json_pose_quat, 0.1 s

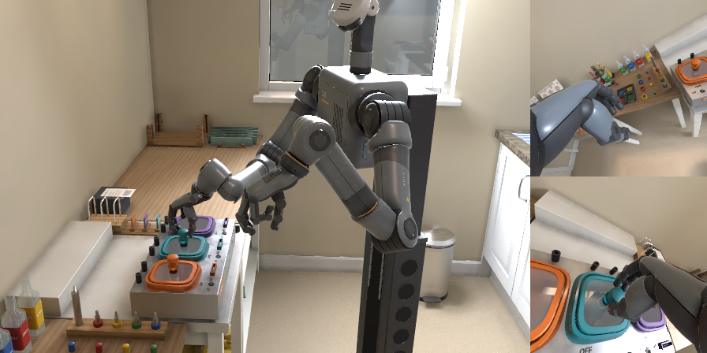R 570 -31 1013, 0 1 -100, 70 -71 0, 33, tips 16 23 123, 26 73 125, 6 73 125, -13 41 60. L 454 435 1240, 0 -1 -100, -100 -1 0, 36, tips 17 -20 124, 26 -73 124, 6 -73 124, -13 -40 67. Base. Camera 734 1464 1767, -25 -90 -36, -96 26 1
{"right": {"position": [0.570, -0.031, 1.013], "rotation": [0.003, -0.925, -0.379, -0.003], "gripper": 0.033, "thumb": [0.016, 0.023, 0.123], "index": [0.026, 0.073, 0.125], "middle": [0.006, 0.073, 0.125], "ring": [-0.013, 0.041, 0.060]}, "left": {"position": [0.454, 0.435, 1.240], "rotation": [0.002, 0.709, -0.705, 0.002], "gripper": 0.036, "thumb": [0.017, -0.020, 0.124], "index": [0.026, -0.073, 0.124], "middle": [0.006, -0.073, 0.124], "ring": [-0.013, -0.040, 0.067]}, "base": [0.000, 0.000, 0.000]}

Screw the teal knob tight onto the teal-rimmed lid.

{"right": {"position": [0.570, -0.030, 1.012], "rotation": [0.003, -0.908, -0.419, -0.002], "gripper": 0.035, "thumb": [0.017, 0.021, 0.123], "ring": [-0.013, 0.040, 0.065]}, "left": {"position": [0.455, 0.436, 1.240], "gripper": 0.037, "thumb": [0.016, -0.021, 0.124], "middle": [0.006, -0.074, 0.124]}}
